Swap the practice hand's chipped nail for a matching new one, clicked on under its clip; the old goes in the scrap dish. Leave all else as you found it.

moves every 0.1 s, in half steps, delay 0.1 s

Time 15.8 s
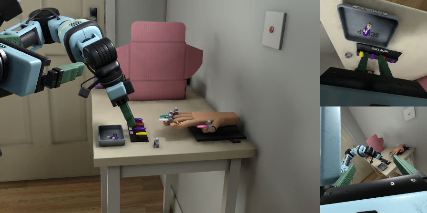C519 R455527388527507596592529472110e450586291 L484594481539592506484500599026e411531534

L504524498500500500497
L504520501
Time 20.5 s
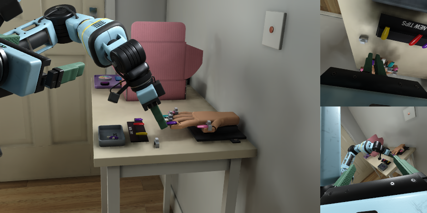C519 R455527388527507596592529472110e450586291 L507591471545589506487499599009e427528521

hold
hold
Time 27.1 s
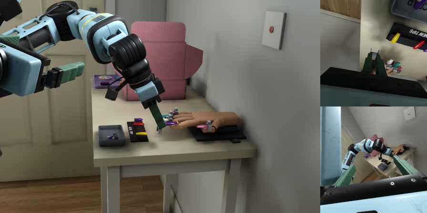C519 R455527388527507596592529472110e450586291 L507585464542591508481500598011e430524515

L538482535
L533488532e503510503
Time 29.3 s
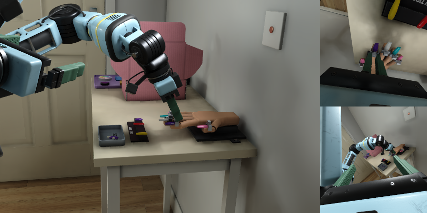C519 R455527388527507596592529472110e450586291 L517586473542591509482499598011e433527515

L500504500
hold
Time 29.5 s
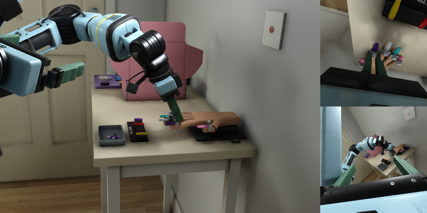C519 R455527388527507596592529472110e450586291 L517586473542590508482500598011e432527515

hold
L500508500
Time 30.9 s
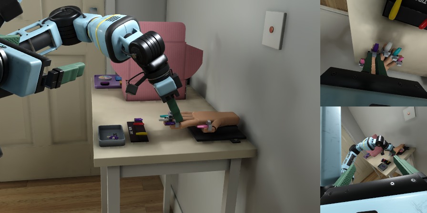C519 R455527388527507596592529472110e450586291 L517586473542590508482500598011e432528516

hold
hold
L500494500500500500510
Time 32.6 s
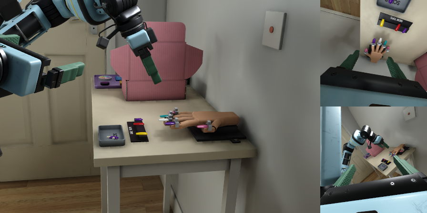C519 R455527388527507596592529472110e450586291 L498554469542590508482500598080e420514519

L493490499
hold
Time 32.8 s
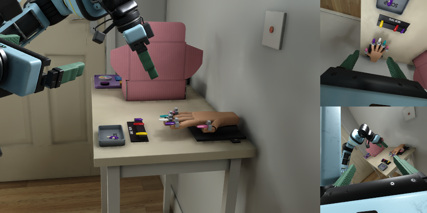C519 R455527388527507596592529472110e450586291 L497553469542590508482500598080e419514519

hold
hold
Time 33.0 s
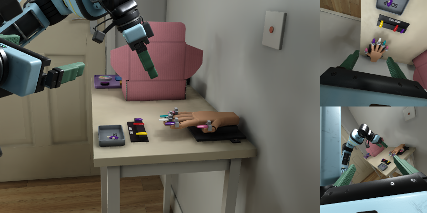C519 R455527388527507596592529472110e450586291 L497553469542590508482500598080e419514519

L500500500
hold
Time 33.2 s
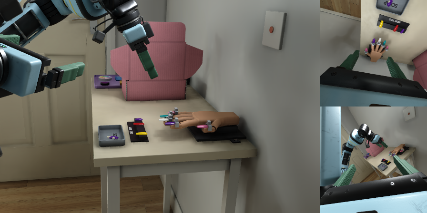C519 R455527388527507596592529472110e450586291 L497553469542590508482500598080e419514519

hold
hold
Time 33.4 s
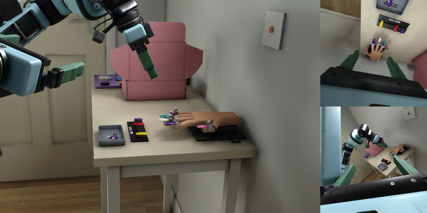C519 R455527388527507596592529472110e450586291 L497553469542590508482500598080e419514519

hold
hold
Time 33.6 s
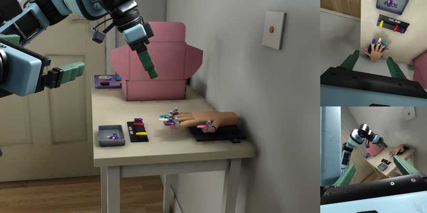C519 R455527388527507596592529472110e450586291 L497553469542590508482500598080e419514519

done
